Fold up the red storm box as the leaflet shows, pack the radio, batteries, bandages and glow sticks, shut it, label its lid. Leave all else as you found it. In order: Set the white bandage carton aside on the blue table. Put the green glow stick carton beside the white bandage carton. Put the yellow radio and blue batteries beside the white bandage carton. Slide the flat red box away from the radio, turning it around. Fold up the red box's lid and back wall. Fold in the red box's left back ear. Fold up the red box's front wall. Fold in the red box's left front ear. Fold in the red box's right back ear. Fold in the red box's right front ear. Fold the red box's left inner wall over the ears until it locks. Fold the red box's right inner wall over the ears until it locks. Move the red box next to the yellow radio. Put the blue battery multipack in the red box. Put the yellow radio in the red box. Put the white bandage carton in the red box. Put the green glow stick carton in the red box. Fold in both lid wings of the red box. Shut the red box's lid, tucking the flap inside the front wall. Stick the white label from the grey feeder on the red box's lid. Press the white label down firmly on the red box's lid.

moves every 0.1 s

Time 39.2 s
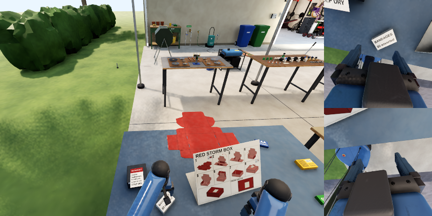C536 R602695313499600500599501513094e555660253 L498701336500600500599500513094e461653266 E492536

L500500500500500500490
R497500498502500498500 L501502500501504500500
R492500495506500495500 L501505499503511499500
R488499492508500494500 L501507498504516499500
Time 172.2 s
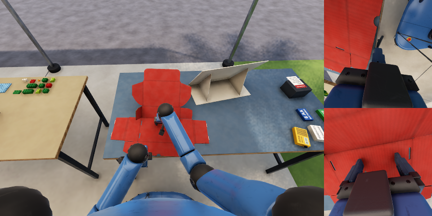C554 R504699365501597525600501496093e537648278 L476698310500598521503521402000e436654230 E500554

Re501481499 Le498479497
Re500480499 Le499479498
Re500482500 L500500502e499481498
R500512500e500485500 Le499485499
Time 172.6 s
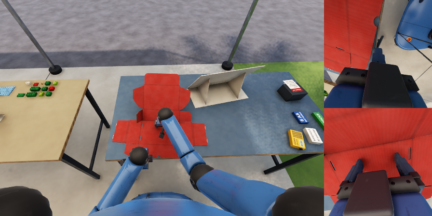C554 R504708365501597525600501496093e537648278 L476706310500598521503521402000e436653230 E500554

Re500488501 Le500488499
Re499490501 Le500490499
hold
Re500495500 Le500495499
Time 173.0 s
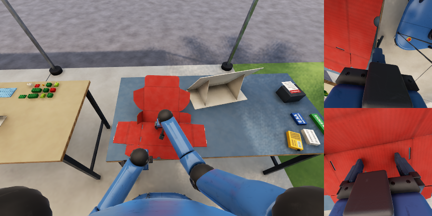C554 R504711365501597525600501496093e537647279 L476710310500598521503521402000e436653229 E500554

hold
hold
hold
hold
L495502504493500500500
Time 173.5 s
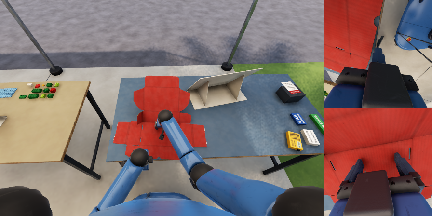C554 R504712364501597525600501496093e537647279 L476710310500598521503521402000e436653229 E500554

L491503507487500500500
L490503508486500500500
L491504507488501500500
L494506505492501501500
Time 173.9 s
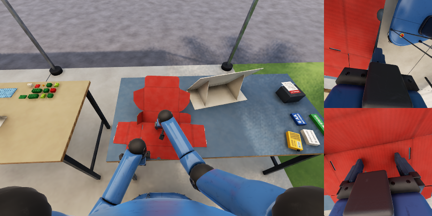C554 R504712364501597525600501496093e537647278 L472712312501600503502503400000e442654237 E500554

L497507503497500501500
L499505501
hold
L500501502
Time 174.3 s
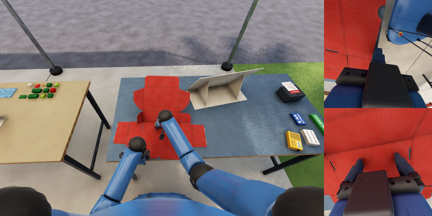C554 R504712364501597525600501496093e537647279 L472714313500600500502500400000e442654239 E500554

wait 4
L499500503
hold
hold
hold
L500501505
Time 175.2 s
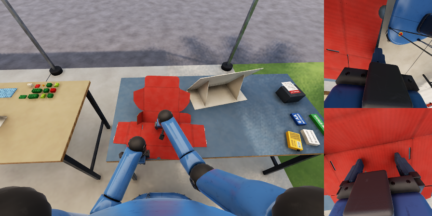C554 R504712364501597525600501496093e537647278 L471713313500600500502500400000e443654239 E500554

L500501508499500499500
L500500508499500492500
L500498506500500486500
L501498506503499484500
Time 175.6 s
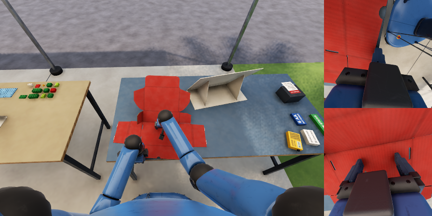C554 R504712365501597525600501495094e537647279 L471713314510599499502498400000e443654239 E500554

L501498506506499484500
L501496506511501489500
L500495506516503495500
L500494506517503499500
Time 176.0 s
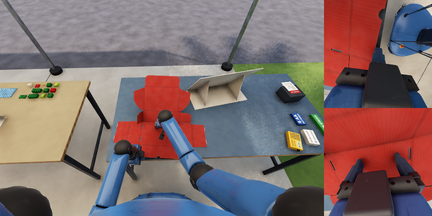C554 R504712365501597525600501495094e537647279 L471712314526596513500513401000e443653229 E500554

L500493506517502500500
L501491507516499500500
L501489507516495499500
L501487509516493499500
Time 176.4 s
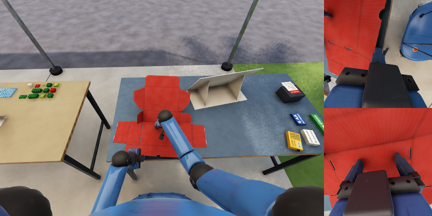C554 R504712365501597525600501495094e537647279 L471708316525590536502536407000e439650218 E500554

L501486510514493501500
L501485512509496503500
L501486511503499504500
L501493500497501504500
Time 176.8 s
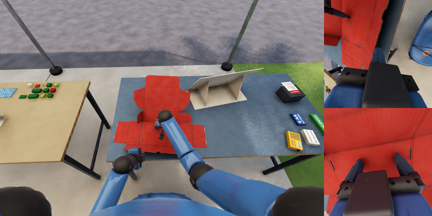C554 R504712365501597525600501495094e537647279 L472702319519585549505549413000e435649215 E500554

L500503488493501503500
L499514485492501504500
L498521488493501506500
L499521495495501506500
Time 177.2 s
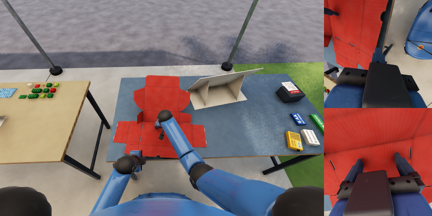C554 R504712365501597525600501495094e537647279 L471707313514591540501540408000e434649216 E500554

L500518501497500505500
L500511506498500503500
L500503510500500500500
L500493514504499496500
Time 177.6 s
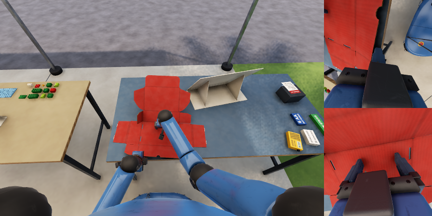C554 R504712365501597525600501495094e537647278 L471711315510592538499538408000e434650220 E500554

L501486515508499493500
L501483518509499492500
L501484522507499494500
L502486527502499500500
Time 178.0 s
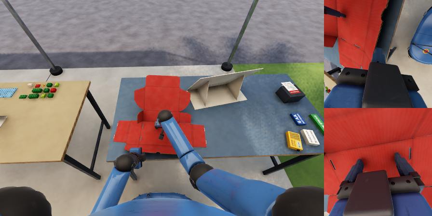C554 R504712366501597526600501495093e537647279 L472705321518586547504547412000e436650218 E500554

L503487531498500505500
L504489532493501505500
L506493531489501502500
L506498530488501501500
